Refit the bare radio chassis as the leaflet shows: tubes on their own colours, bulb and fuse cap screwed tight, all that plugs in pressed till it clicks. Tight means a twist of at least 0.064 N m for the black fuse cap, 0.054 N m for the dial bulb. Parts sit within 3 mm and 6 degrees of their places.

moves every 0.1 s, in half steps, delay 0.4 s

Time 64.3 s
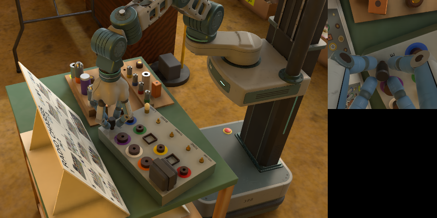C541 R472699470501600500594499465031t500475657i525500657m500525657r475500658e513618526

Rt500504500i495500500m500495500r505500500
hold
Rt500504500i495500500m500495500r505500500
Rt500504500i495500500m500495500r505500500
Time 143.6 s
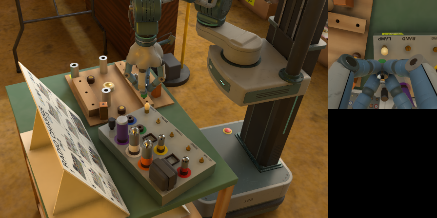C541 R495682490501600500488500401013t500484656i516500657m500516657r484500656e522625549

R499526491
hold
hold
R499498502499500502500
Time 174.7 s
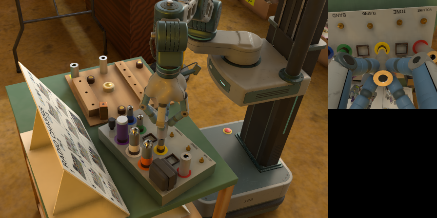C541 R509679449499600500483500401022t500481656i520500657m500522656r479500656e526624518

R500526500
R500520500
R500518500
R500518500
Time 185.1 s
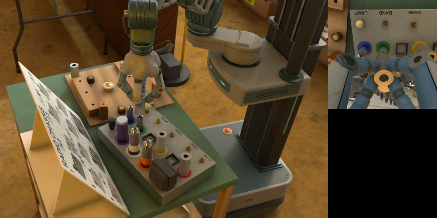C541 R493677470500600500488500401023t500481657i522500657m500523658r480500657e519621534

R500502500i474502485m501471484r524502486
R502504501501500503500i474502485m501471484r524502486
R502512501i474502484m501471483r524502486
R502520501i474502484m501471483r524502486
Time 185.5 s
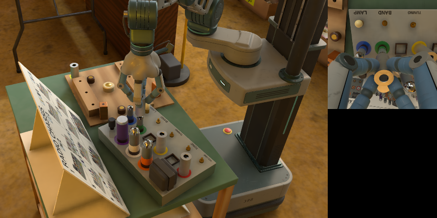C541 R493677469500600499489499401023t500481657i522500657m500523658r480500657e519620534

R500528500i474502485m501471484r524502486
R500532500i474502485m501472484r524502486
R500536500i474502485m501472484r524502486
R500536500i474502485m502471484r524502486
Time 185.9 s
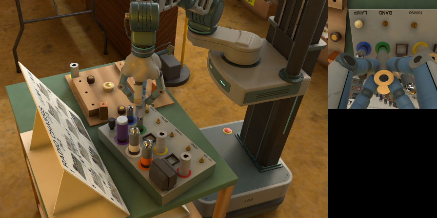C541 R493679470499600500489500401023t500481657i522500657m500523658r480500657e519623534

R500530500i474502485m502471484r524502486
R500524500i474502485m502471484r524502486
R499522502i474502485m502471484r524502486
R500520500i474502485m502471484r524502486
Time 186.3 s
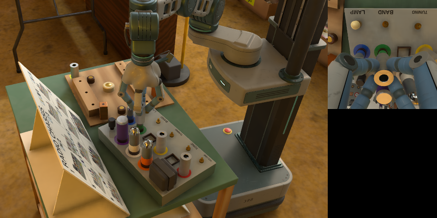C541 R493686470499600500489500401023t500481657i522500657m500523658r480500657e518629534

R500518500i474502485m502471484r524502486
R500514500i474502485m502471484r524502486
R500510500i474502485m502471484r524502486
R500508500i474502485m502471484r524502486
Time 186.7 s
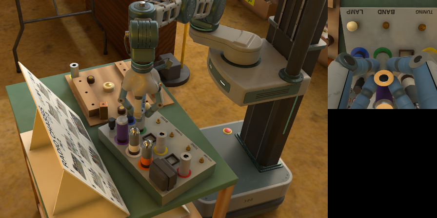C541 R493691470499600500489500401023t500481657i522500657m500523658r480500657e518635534

R500512500t500516492i474502485m502471484r524503486
R500514500i474503485m502471484r524503486
R500520500i474503485m502471484r524503486
R498522499i474503485m502471484r524503486
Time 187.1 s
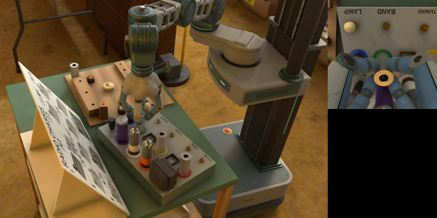C541 R493694470499600500489500401023t500481657i522500657m500523658r480500657e518638534

R498524499t500518490i475500486m500472484r525500485
hold
R501524498
hold
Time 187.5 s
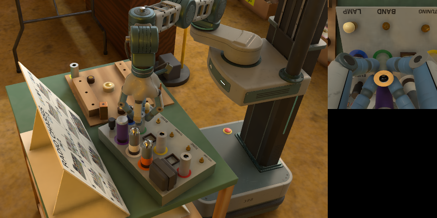C541 R493694470499600499489499401023t500481657i522500657m500522657r480500657e518640534

R501516498
R501506498
R501500498503500499500
R501494498
R501492498
hold
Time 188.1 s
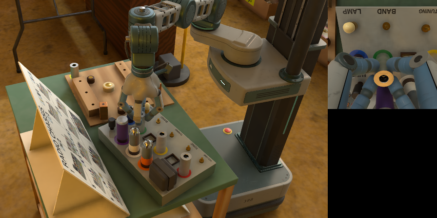C541 R493694470499600499489499401023t500481657i522500657m500522657r480500656e518640534

hold
Rt500514493i481500490m500479489r519500490
Rt500505498i493500497m500493497r507500497
Rt500499500i501500500m500501500r499500500
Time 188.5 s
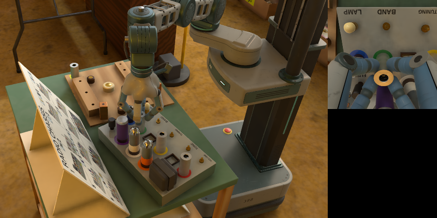C541 R493694470500600500489500401023t500480657i522500657m500522657r480500657e518638534

R501490498t500497500i503500500m500503500r497500500
R500474500t500496500i505500500m500505500r496500500
R496456505t500491500i508500500m500507500r492500500
R482442523500502500500t500491500i505500500m500505500
R462440544t500495500
R443458567500504500500
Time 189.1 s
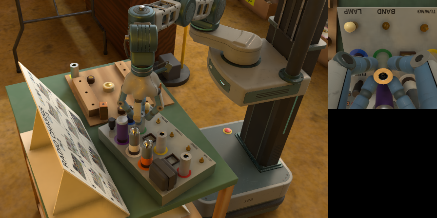C541 R493693470499600500489500401029t500477657i525500657m500525658r477500657e518638534

R433480581501506498500t500501500
R426492589501508498500
R426496589500508500500
R427500589502508501500
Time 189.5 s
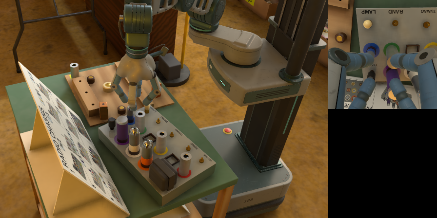C541 R488681476499600499488499401043t500469657i531500657m500531658r470500657e517627537

R427500589502508501500
R426500587500508500500
R426500587500510500500
R426500587500510500500
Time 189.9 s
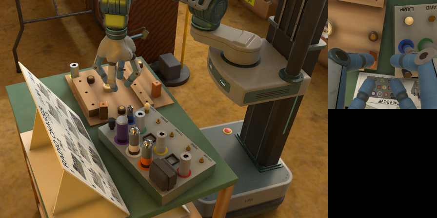C541 R472679494500600499482499402042t500469657i531500657m500531658r470500657e512623549

R426500587502508501500
R426498587502508501500
R427500585500508500500
R429510586499506502500
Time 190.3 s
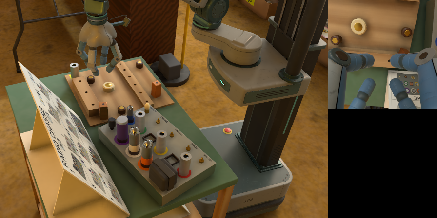C541 R457679513500600500476500403042t500469657i531500657m500531658r470500657e506623559

R432522583501506503500
R444546566
R462566542
R482568521
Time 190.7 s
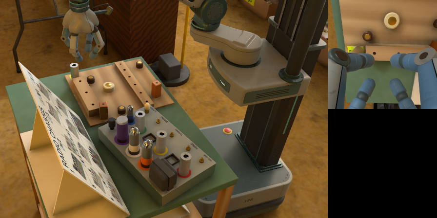C541 R441680531500600500470500404042t500469657i531500657m500531658r470500657e500623567

R494554506
R501530498
hold
hold
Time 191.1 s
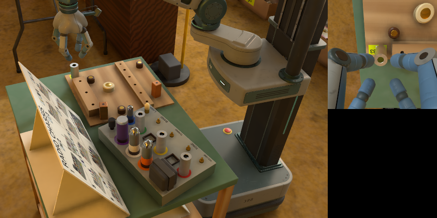C541 R431690543500600500468500405042t500469657i531500657m500531658r470500657e492632573

R499514497498502499500
R499530497
R500534500
R500528500
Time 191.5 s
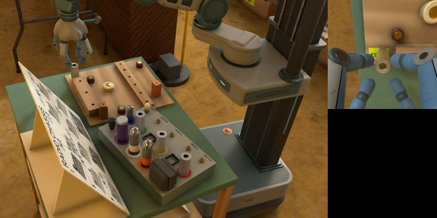C541 R431696544499600500468500405042t500469657i531500657m500531658r470500657e491640574

R500522500
R500516500
R500508500
hold
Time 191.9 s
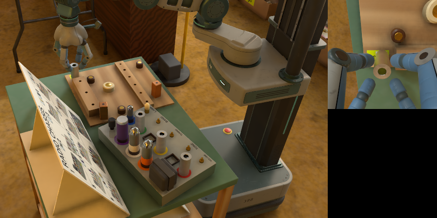C541 R431701543500600500468499405042t500469657i531500657m500531658r470500657e491644575

hold
R500500500t500505500i496500500m500495500r505500500
hold
Rt500505500i496500500m500495500r505500500
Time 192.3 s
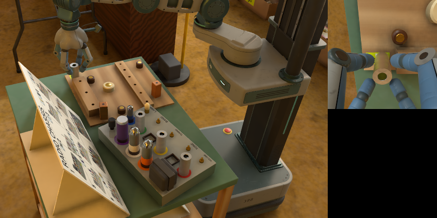C541 R431704543500600500468499405042t500469657i531500657m500531658r470500657e491648575

Rt500505500i496500500m500495500r505500500
Rt500505500i496500500m500495500r505500500
Rt500505500i496500500m500495500r505500500
Rt500500499i496500501m500499500r505500500
R500498500t500504498i496500498m500494497r505500498
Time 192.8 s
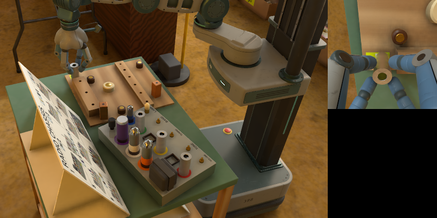C541 R431704543500600499468499405032t500475657i527500657m500526658r475500657e491648575

R500482500t500511495i486500493m500483492r515500492
R500458500501500498500t500517492i477500487m500474486r524500486
R501430498501498498500t500518491i474500486m500472485r526500485
R504414495m500473484
R513404486502496501500i475500486
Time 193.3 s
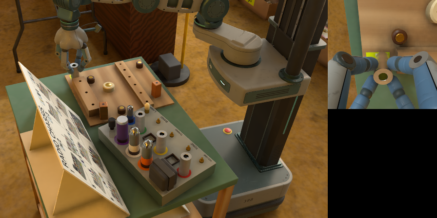C541 R431704543500600499468499405026t500478657i523500658m500523658r479500658e491648575

R524404472502494501500
R539418454500494500500
R553436438500494500500
R562458428500494500500
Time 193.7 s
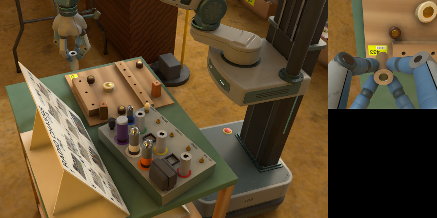C541 R431689543500600500469500405023t500480657i522500657m500522657r480500657e491634573

R567478419501494498500
R570492418501492498500
R571500416500492500500
R570500418500492500500
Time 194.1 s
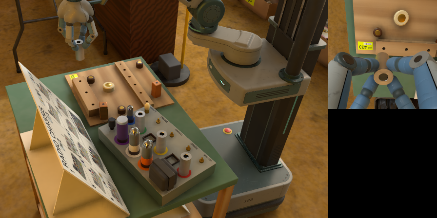C541 R440673532500600500473500404023t500480657i522500657m500522657r480500657e499617567

R570502418499492497500
R571502416499494497500
R571502416500494500500
R570502418500494500500
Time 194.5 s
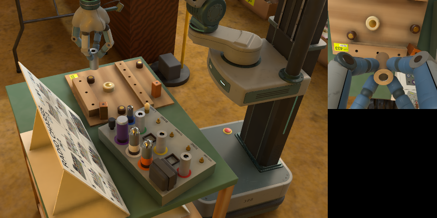C541 R455671515499600500478500402023t500480657i522500657m500522657r480500657e506615561

R570506418498492499500
R566512423
R556518434500494500500
R539526452
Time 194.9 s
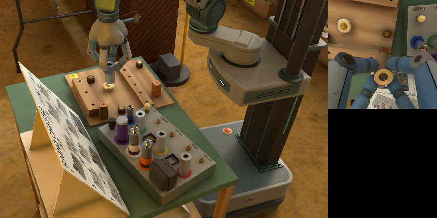C541 R470671497500600500483500401023t500480657i522500657m500522657r480500657e511615552

R525528470500496500500
R512518489t500516492i474500485m501473485
hold
R500502500
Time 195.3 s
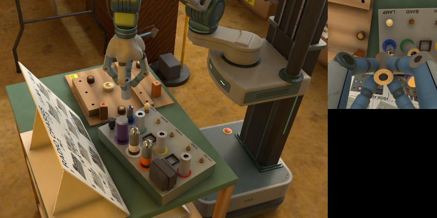C541 R482674482500600500487500401023t500480657i522500657m500522657r480500657e515617543

hold
hold
R498500499499500497500
R498504499
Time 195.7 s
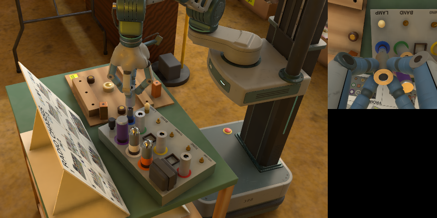C541 R485677479500600500488500401023t500480657i522500657m500522657r480500657e516621541

R500510500
R499518502
R499524502
R500532500i474501485m501473484r524501486
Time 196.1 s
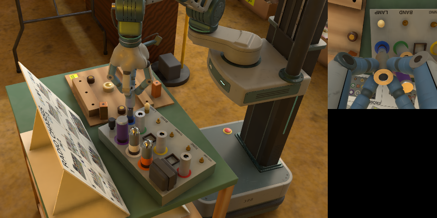C541 R485677479501600500488500401023t500480657i522500657m500522657r480500657e516621541

R501536498i474501485m501473484r524501486
R500536500i474501485m501473485r524501486
R499530502i474501485m501473485r525501486
R502524501i474501485m501473485r525501486
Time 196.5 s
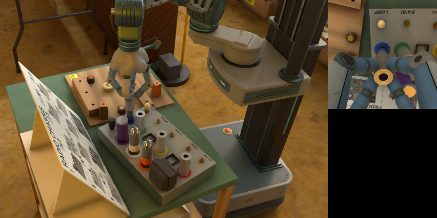C541 R485682479501600500488500401023t500480657i522500657m500522657r480500657e515623541

R502522501i474501485m501473485r524501486
R500520500i474501485m501473485r524501486
R500518500i474501485m501473485r524501486
R500514500i474501485m501473485r525501486
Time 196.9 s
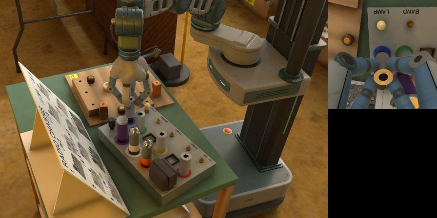C541 R484688479501600500488500401023t500480657i522500657m500522657r480500657e515631541

R500510500i474501485m501473485r525501486
R500508500i474501485m501473485r524501486
R500512500i474501485m502473485r524501486
R500516500i474501485m502473485r524501486
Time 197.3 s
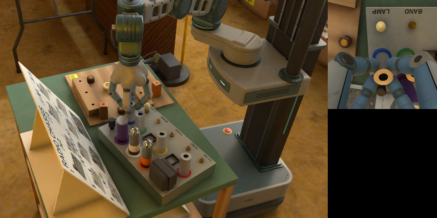C541 R485693479501600500489500401023t500480657i522500657m500522657r480500657e515635541

R500520500t500515493i474501485m502473485r524501486
R500524500i474501485m502473485r524501486
R501524498t500517492i475500487r525500486
R501526498
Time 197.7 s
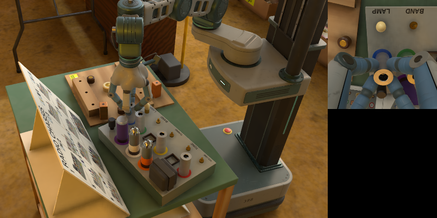C541 R485694479501600499488499401023t500480657i522500657m500522657r480500657e515637541

hold
R501524498
R501516498
R501508498
R501500498
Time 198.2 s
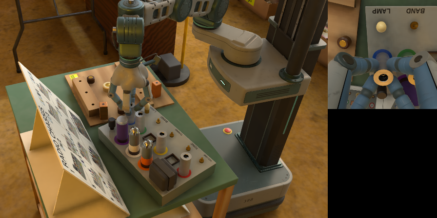C541 R485694480500600499488499401023t500480657i522500656m500522657r480500657e515638541

R501494498
R501494498
hold
hold
